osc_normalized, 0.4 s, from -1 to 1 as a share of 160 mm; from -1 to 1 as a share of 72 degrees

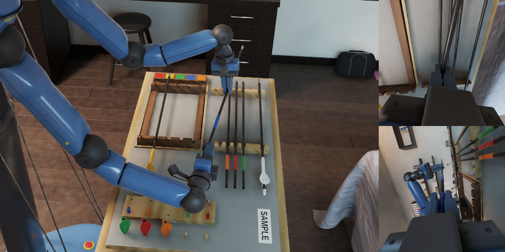R 598 -38 175, 15 99 0, 0 0 -100, 16. L 645 323 174, 15 -3 -99, 98 -16 15, 8. Base. Camera 626 -1285 1229, -6 79 -61, 100 9 1

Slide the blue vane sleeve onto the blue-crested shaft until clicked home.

[0.005, 0.023, 0.001, 0.000, 0.000, 0.000, 1.00, 0.000, 0.000, 0.000, 0.000, 0.000, 0.000, 1.00, 0.000, 0.000, 0.000]
